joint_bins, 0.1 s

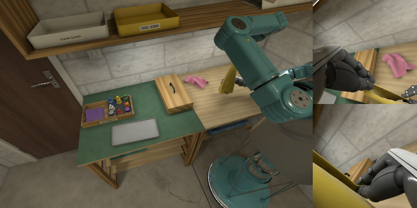R joints 62 25 -104 70 58 31 94, 508 39 932, -14 99 -8, 99 14 0, 0, tips 14 40 124, 22 49 125, 4 50 125. L joints 117 12 -98 98 79 -102 123, 485 47 1159, 4 -4 -100, -77 -64 0, 0, tips 14 -45 125, 22 -50 126, 3 -50 126. Torso joints 362. Base. Camera -122 677 1609, 65 -14 -75, -27 -96 -6

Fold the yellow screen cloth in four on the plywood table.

128 128 128 128 128 128 128 0 128 128 128 128 128 128 128 128 128 128 128 128 128 128 128 128 0 128 128 128 128 128 128 128 128 128 128 128 128 128
